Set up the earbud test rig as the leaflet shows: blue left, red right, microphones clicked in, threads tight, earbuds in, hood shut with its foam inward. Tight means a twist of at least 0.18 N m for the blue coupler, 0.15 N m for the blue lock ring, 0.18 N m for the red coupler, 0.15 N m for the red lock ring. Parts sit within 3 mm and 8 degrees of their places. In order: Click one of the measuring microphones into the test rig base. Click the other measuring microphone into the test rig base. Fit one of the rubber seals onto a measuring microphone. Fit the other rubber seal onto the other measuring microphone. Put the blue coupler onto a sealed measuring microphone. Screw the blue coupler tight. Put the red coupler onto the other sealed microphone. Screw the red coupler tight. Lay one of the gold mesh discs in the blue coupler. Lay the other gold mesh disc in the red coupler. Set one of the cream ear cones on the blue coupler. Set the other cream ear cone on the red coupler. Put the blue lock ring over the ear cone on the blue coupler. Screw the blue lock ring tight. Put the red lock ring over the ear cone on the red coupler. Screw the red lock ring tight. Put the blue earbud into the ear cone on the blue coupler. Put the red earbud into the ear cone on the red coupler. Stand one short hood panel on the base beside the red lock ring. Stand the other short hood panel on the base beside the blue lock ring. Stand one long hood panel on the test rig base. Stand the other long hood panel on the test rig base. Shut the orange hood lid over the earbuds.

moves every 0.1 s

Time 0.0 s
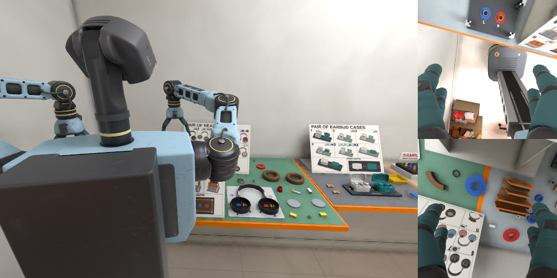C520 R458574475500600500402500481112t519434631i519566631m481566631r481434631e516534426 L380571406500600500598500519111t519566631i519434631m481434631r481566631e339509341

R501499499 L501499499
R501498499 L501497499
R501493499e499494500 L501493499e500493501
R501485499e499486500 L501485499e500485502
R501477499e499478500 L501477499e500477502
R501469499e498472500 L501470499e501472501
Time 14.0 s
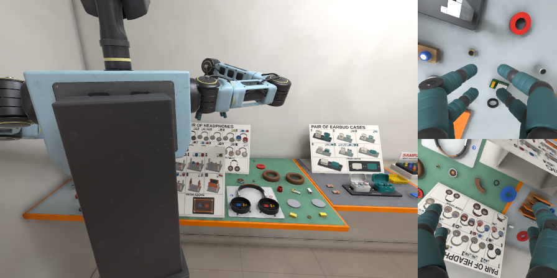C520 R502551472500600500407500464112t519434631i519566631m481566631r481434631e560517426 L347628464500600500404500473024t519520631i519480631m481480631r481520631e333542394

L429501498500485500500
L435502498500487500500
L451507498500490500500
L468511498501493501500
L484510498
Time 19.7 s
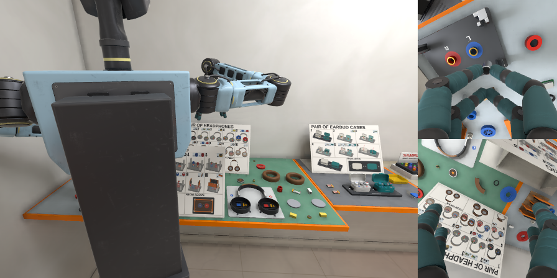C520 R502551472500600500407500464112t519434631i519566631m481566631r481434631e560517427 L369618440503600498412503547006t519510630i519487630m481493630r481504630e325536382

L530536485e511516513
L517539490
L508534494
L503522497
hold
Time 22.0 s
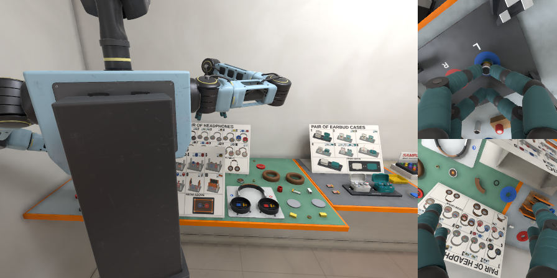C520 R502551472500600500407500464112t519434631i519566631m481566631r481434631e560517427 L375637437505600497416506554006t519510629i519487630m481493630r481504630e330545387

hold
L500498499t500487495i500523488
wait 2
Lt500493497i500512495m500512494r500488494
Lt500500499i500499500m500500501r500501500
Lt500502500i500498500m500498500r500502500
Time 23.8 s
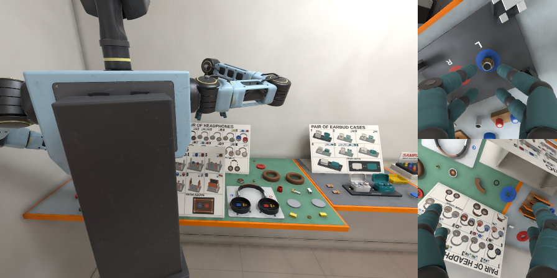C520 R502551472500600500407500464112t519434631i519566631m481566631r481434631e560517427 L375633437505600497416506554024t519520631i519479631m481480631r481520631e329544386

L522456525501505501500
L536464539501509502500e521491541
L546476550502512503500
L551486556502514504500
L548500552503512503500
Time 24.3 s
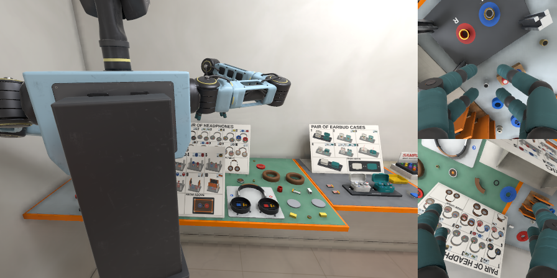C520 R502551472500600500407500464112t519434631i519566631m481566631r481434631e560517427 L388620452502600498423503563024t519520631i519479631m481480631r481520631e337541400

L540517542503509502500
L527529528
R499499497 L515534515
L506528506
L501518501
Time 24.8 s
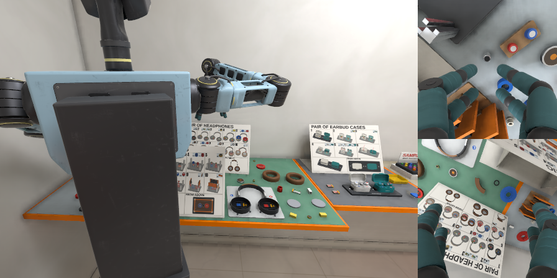C520 R502551472500600500407500464112t519434631i519566631m481566631r481434631e560517427 L399629465500600499428501569024t519520631i519479631m481480631r481520631e352546410

hold
hold
hold
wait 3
L499500498
hold
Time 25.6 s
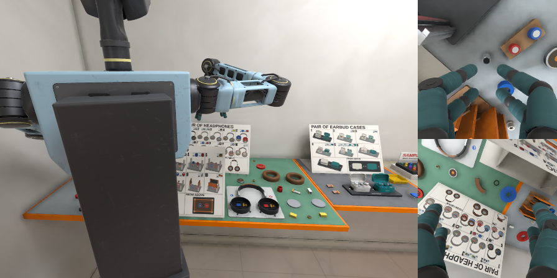C520 R502551472500600500407500464112t519434631i519566631m481566631r481434631e560517427 L399632465500600500428500569024t519520631i519479631m481480631r481520631e353547410

hold
hold
L500508498
L500516498499501501500
L500522498
L500523498
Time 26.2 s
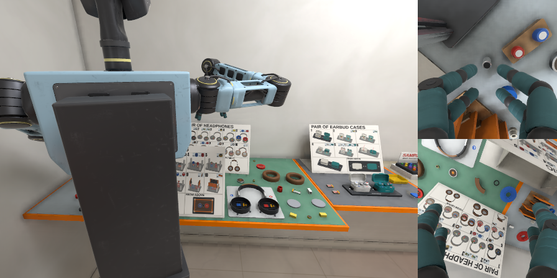C520 R502551472500600500407500464112t519434631i519566631m481566631r481434631e560517427 L399636464500600499428500570024t519520631i519479631m481480631r481520631e355549410

L500516498
L500509498
hold
hold
hold
Lt500494500i500504500m500504500r500495500
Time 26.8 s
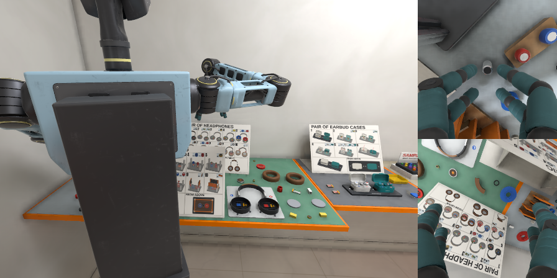C520 R502551472500600500407500464112t519434631i519566631m481566631r481434631e560517427 L399640464499600499428500570024t519520631i519480631m481480631r481520631e357551410

hold
Lt500494500i500504500m500504500r500495500
Lt500494500i500504500m500504500r500495500
Lt500494500i500504500m500504500r500495500
Lt500494500i500504500m500504500r500495500
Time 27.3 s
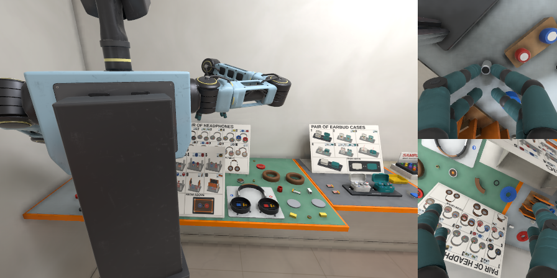C520 R502551472500600500407500464112t519434631i519566631m481566631r481434631e560517427 L399640464499600499428500570010t519511632i519484631m481486631r481512631e357551410

Lt500500499i500499500m500504500r500495500
Lm500504500r500495500
Lm500504500r500495500
Lm500504500r500495500
Lm500504500
Lt500501500m500504500
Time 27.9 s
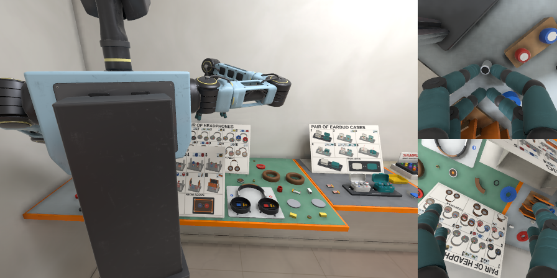C520 R502551472500600500407500464112t519434631i519566631m481566631r481434631e560517427 L399640464499600499428500570012t519511631i519483631m481491631r481506631e357551410

Lt500498500i500504499m500503499r500496498
Lt500492497i500513495m500512494r500487493
Lt500486494i500521491m500520489r500478488
Lt500485493i500523489m500523487r500476486
hold
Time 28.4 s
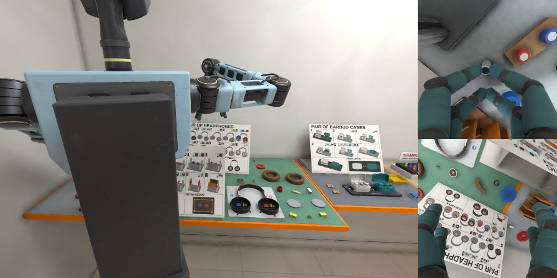C520 R502551472500600500407500464112t519434631i519566631m481566631r481434631e560517427 L399640464499600499428500570006t519509630i519486630m481493631r481504631e357551410

hold
L499498499
L499495499
L499488499
L499478498
L498461494
L496448487500499500500
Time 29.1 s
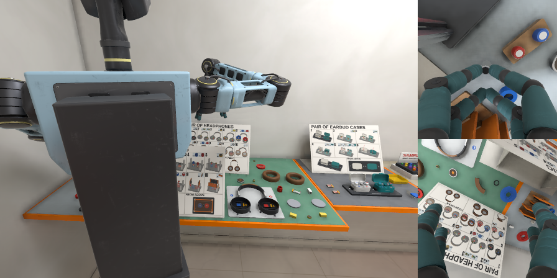C520 R502551472500600500407500464112t519434631i519566631m481566631r481434631e560517427 L399634464499600500428500570006t519509630i519486630m481493631r481504631e354548410

L489445470499494499500
L481453452498489498500
L475470438497485497500e450483461
L473488433497483496500
L478511443497487497500
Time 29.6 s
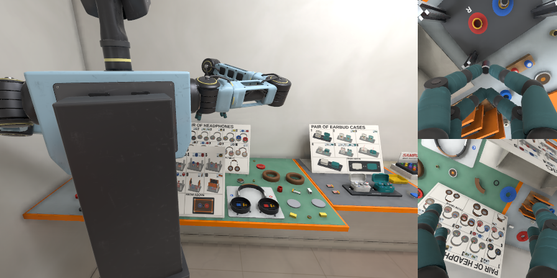C520 R502551472500600500407500464112t519434631i519566631m481566631r481434631e560517426 L393618447502600499420502559006t519509630i519486630m481493631r481504631e336541399

L484530457
L491538474
L496536487499499500500
L498524495
L499513497
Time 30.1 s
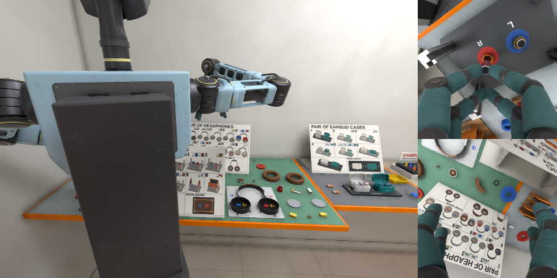C520 R502551472500600500407500464112t519434631i519566631m481566631r481434631e560517427 L389630437504600497416505554006t519509630i519486630m481493631r481504631e333545392

hold
hold
hold
hold
L500502500
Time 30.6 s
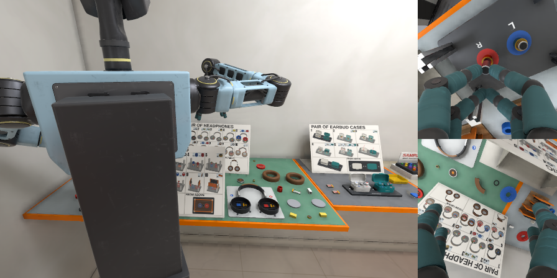C520 R502551472500600500407500464112t519434631i519566631m481566631r481434631e560517427 L388631436504600497416505554006t519509630i519486630m481493631r481504631e333545392

L500505500
L500506500
L500506500
L500508499
L500511499
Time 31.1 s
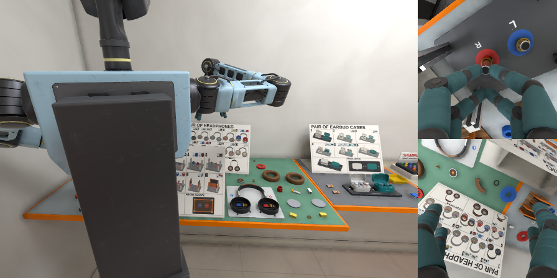C520 R502551472500600500407500464112t519434631i519566631m481566631r481434631e560517427 L389634437504600497416505554006t519509630i519486630m481493631r481504631e334547392

L499514499
L499514499
L499510499
hold
hold
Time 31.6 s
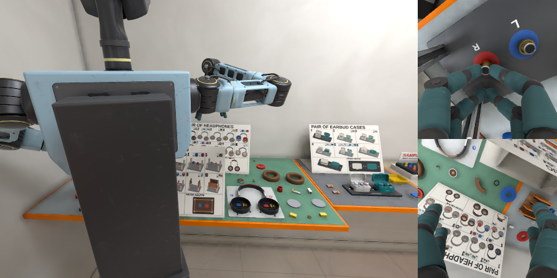C520 R502551472500600500407500464112t519434631i519566631m481566631r481434631e560517427 L389637437503600497416504554006t519509630i519486630m481493631r481504631e335548392

L500503499500500500500
hold
hold
L500500499
L500498499
hold
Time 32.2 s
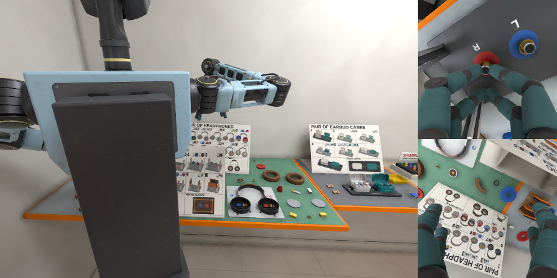C520 R502551472500600500407500464112t519434631i519566631m481566631r481434631e560517427 L389637437503600497416505554006t519509630i519486630m481493631r481504631e336548393

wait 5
L500498499
hold
hold
Lt500490495i500517493m500517491r500483490
Lt500496498i500506498m500506497r500494497
Lt500501500i500499500m500499500r500501500
Lt500503500i500497500m500497500r500503500
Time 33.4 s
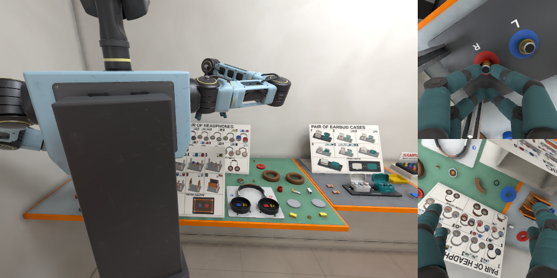C520 R502551472500600500407500464112t519434631i519566631m481566631r481434631e560517426 L389637437504600497416505554010t519511630i519485631m481492631r481505631e335548392

Lt500505500i500495500m500495500r500505500
Lt500513500i500486500m500486500r500517500
L500500499t500511500i500490500
Li500496500
Lt500502500i500502500
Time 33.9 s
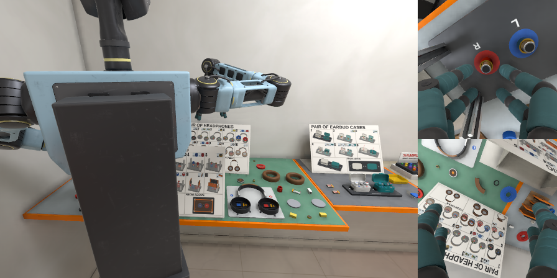C520 R502551472500600500407500464112t519434631i519566631m481566631r481434631e560517426 L389637437503600497416505554032t519523630i519475631m481478631r481521631e335548392

hold
Lt500500501
Lr500501500
L500498499
L500489499
L499478499
L499462499e490481500
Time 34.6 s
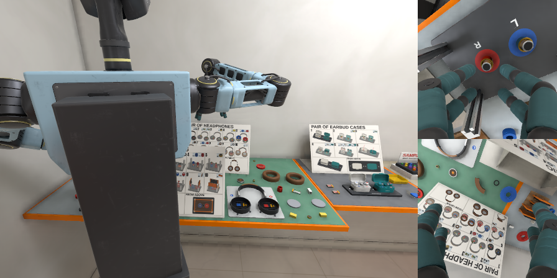C520 R502551472500600500407500464112t519434631i519566631m481566631r481434631e560517427 L389634437503600497416504554030t519523631i519477631m481477631r481523631e335547392

L499451498
L500442499
L500439498
L500437499
L499437498
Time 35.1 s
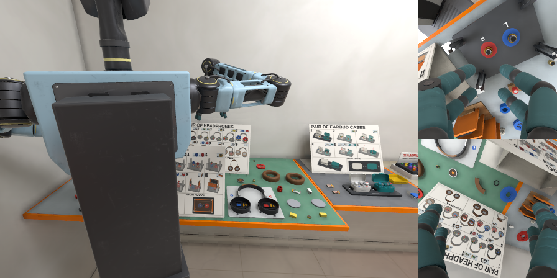C520 R502551472500600500407500464112t519434631i519566631m481566631r481434631e560517426 L389613437504600498416504554030t519523631i519477631m481477631r481523631e330538391

L499437499
L499437498
L500437499e495471502
L500437498e496472502
L500437499
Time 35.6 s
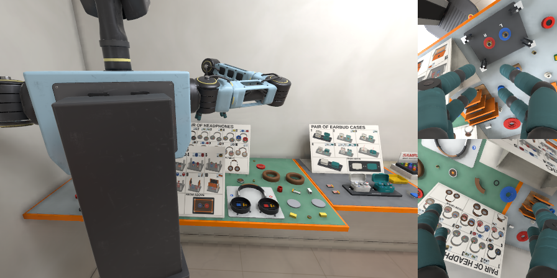C520 R502551472500600500407500464112t519434631i519566631m481566631r481434631e560517427 L389588437503600498416504554030t519523631i519477631m481477631r481523631e327528391

L500439498
L500447499
L500458498
L500474499
L500486499
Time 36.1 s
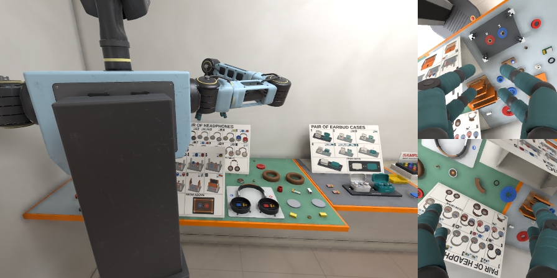C520 R502551472500600500407500464112t519434631i519566631m481566631r481434631e560517427 L389569436503600497416504554030t519523631i519477631m481477631r481523631e326520391

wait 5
L499500498
hold
hold
hold
B501499499
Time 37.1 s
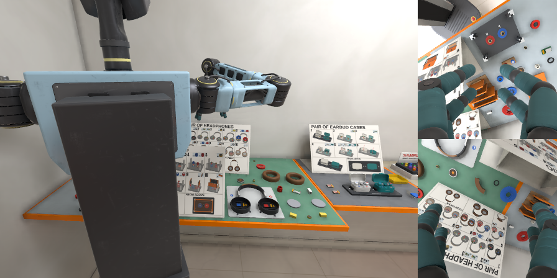C520 R502551472500600500407500464112t519434631i519566631m481566631r481434631e560517426 L389567436503600497416505554030t519523631i519477631m481477631r481523631e326519391

B505494492
B513485478
B522473461
L504501504 B530463447
B536456436
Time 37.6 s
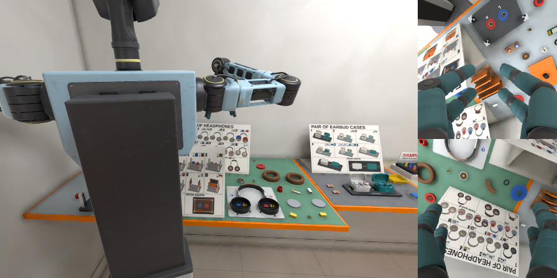C520 R517551476501600500404501473112t519434631i519566631m481566631r481434631e572517426 L401567452504600497422505562030t519523631i519477631m481477631r481523631e337520414

B539452431
B540450430
B537453434
B533459441
B526468453
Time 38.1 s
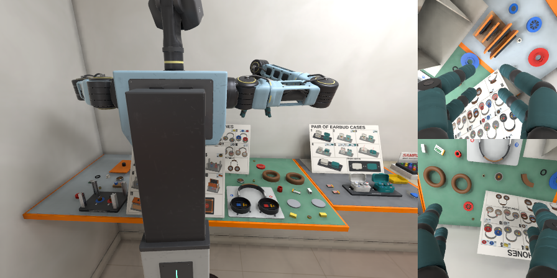C520 R561552483500600500400500497112t519434631i519566631m481566631r481434631e600517420 L443568487502600496438505579030t519523631i519477631m481477631r481523631e368519464

B518479468
B508490485
hold
hold
hold
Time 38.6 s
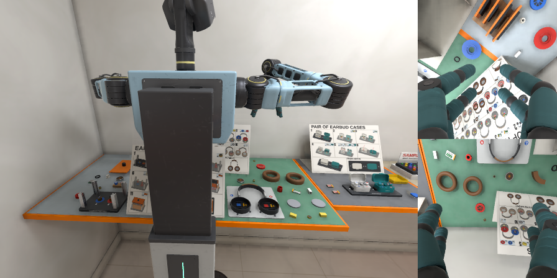C520 R570551482500600500400500503112t519434631i519566631m481566631r481434631e607517418 L452567492502600496443505582030t519523631i519477631m481477631r481523631e377520475

hold
hold
hold
hold
hold
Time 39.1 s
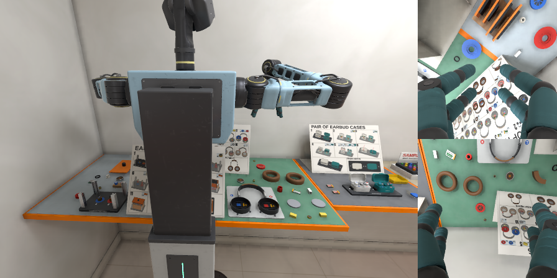C520 R571552483500600500400500503112t519434631i519566631m481566631r481434631e607517418 L453568493502600496443505582030t519523631i519477631m481477631r481523631e378520475

L504507497500501500500
L512517497500502500500
L523532498500503500500
L532543497501505501500
L539553496501506501500
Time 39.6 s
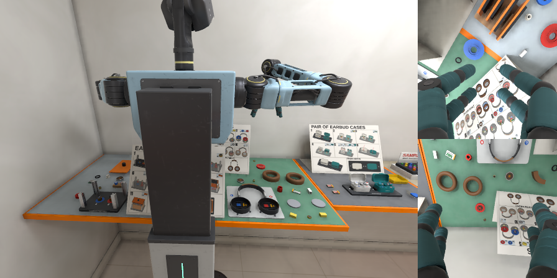C520 R571551482500600500400500503112t519434631i519566631m481566631r481434631e607517418 L458576490501600496445504584030t519523631i519477631m481477631r481523631e382523478

L544559494502507501500
L546562494502507500500
L547564494502507500500
L548564494502507500500
L548564494502507500500
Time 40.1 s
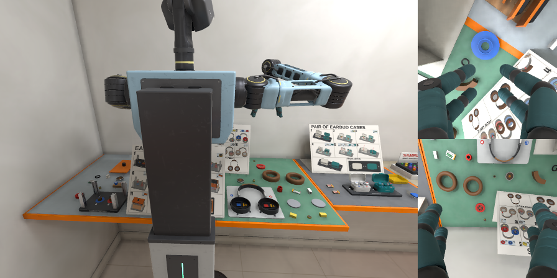C520 R571551482500600500400500503112t519434631i519566631m481566631r481434631e607517418 L474600482500600497453502588030t519523631i519477631m481477631r481523631e398536483

L548564494502507500500e544533520
L547564494503507500500
L545561494503507500500
L541556495503506500500
L530546496
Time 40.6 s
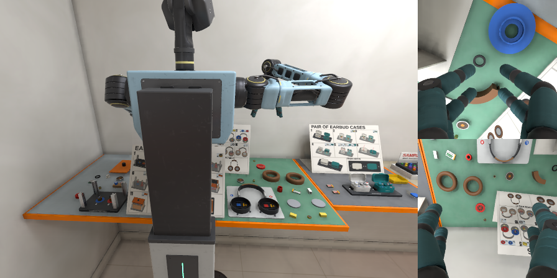C520 R571551482500600500400500503112t519434631i519566631m481566631r481434631e607517418 L490625474499600499462501592030t519523631i519477631m481477631r481523631e417549482

L519536497502503499500
L509522498
L502512498501501499500
L500504498
hold
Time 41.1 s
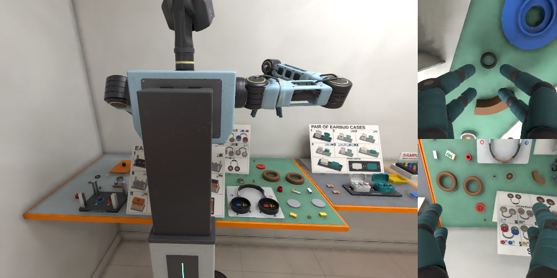C520 R571551482500600500400500503112t519434631i519566631m481566631r481434631e607517418 L494634471500600500464500593030t519523631i519477631m481477631r481523631e422554480

hold
L500507501
L500515502
L500522502500500501500
L500523501
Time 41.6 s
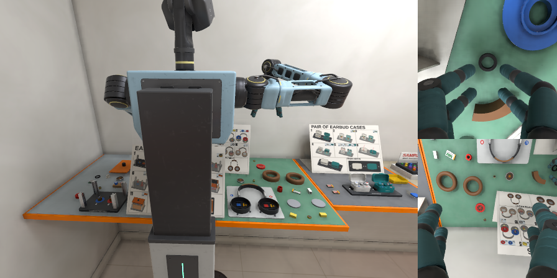C520 R571551482500600500400500503112t519434631i519566631m481566631r481434631e607517418 L495639472500600500464500593030t519523631i519477631m481477631r481523631e423555479

L500517500
hold
hold
hold
hold
Lt500494500i500504501m500505500r500495500
